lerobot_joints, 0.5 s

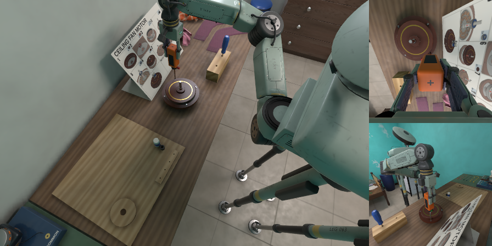R joints 61 112 -79 85 -69 101 -66, 741 -130 1005, 1 0 -100, 100 9 1, 42. Torso joints 605. Base. Camera 310 399 1602, 27 -38 -88, -82 -57 -1
{"j1.pos": 60.6, "j2.pos": 112.0, "j3.pos": -79.3, "j4.pos": 85.4, "j5.pos": -68.7, "j6.pos": 101.4, "j7.pos": -65.9, "grip.pos": 35, "t1.pos": 605.0, "forward.pos": 0.0, "left.pos": 0.0, "turn_left.pos": 0.0}

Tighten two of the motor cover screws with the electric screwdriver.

{"j1.pos": 60.8, "j2.pos": 111.1, "j3.pos": -79.9, "j4.pos": 86.1, "j5.pos": -69.0, "j6.pos": 100.6, "j7.pos": -65.8, "grip.pos": 27, "t1.pos": 604.4, "forward.pos": 0.0, "left.pos": 0.0, "turn_left.pos": 0.0}
